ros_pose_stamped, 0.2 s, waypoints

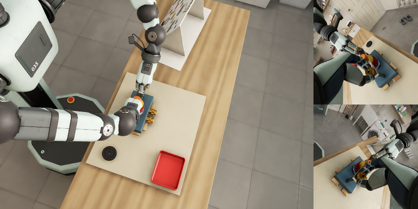R 471 -56 129, -1 1 -100, -9 100 1, 19, tips 13 23 104, 21 54 105, 5 55 105, -8 35 47. L 470 67 129, -1 0 -100, -4 100 0, 19, tips 12 -23 104, 20 -54 105, 5 -55 105, -9 -35 48. Base. Camera 624 -368 936, -9 42 -90, 95 31 5
right_pose: {position: {x: 0.4706, y: -0.0564, z: 0.1287}, orientation: {x: 0.045, y: -0.999, z: -0.004, w: 0.007}}
right_gripper: {position: 0.0192}
right_thumb: {thumb_x: 0.0128, thumb_y: 0.0226, thumb_z: 0.1042}
right_index: {index_x: 0.0208, index_y: 0.0540, index_z: 0.1054}
right_middle: {middle_x: 0.0050, middle_y: 0.0547, middle_z: 0.1049}
right_ring: {ring_x: -0.0083, ring_y: 0.0348, ring_z: 0.0474}
left_pose: {position: {x: 0.4703, y: 0.0674, z: 0.1293}, orientation: {x: 0.019, y: -1.000, z: 0.002, w: 0.004}}
left_gripper: {position: 0.0195}
left_thumb: {thumb_x: 0.0121, thumb_y: -0.0227, thumb_z: 0.1041}
left_index: {index_x: 0.0198, index_y: -0.0545, index_z: 0.1054}
left_middle: {middle_x: 0.0052, middle_y: -0.0549, middle_z: 0.1048}
left_ring: {ring_x: -0.0088, ring_y: -0.0354, ring_z: 0.0478}
base: {forward: 0.0000, left: 0.0000, turn_left: 0.000}

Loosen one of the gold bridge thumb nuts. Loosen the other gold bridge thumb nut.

right_pose: {position: {x: 0.4705, y: -0.0557, z: 0.1289}, orientation: {x: 0.301, y: -0.954, z: -0.004, w: 0.008}}
right_gripper: {position: 0.0042}
right_thumb: {thumb_x: 0.0144, thumb_y: 0.0440, thumb_z: 0.0970}
right_index: {index_x: 0.0188, index_y: 0.0431, index_z: 0.1020}
right_middle: {middle_x: 0.0049, middle_y: 0.0444, middle_z: 0.1009}
right_ring: {ring_x: -0.0083, ring_y: 0.0353, ring_z: 0.0472}
left_pose: {position: {x: 0.4705, y: 0.0673, z: 0.1287}, orientation: {x: 0.278, y: -0.961, z: 0.002, w: 0.003}}
left_gripper: {position: 0.0045}
left_thumb: {thumb_x: 0.0153, thumb_y: -0.0434, thumb_z: 0.0971}
left_index: {index_x: 0.0181, index_y: -0.0429, index_z: 0.1015}
left_middle: {middle_x: 0.0048, middle_y: -0.0451, middle_z: 0.1009}
left_ring: {ring_x: -0.0088, ring_y: -0.0364, ring_z: 0.0468}
